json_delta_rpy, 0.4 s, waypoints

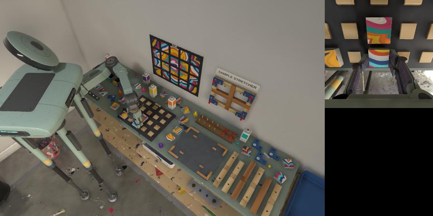R 127 -451 33, 0 0 -100, -59 -81 0, 52. Base. Camera -666 -729 1162, 63 7 -77, 7 -100 -4

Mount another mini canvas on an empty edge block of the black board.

{"arm": {"position": {"x": 0.3, "y": 0.4, "z": 9.7}}}
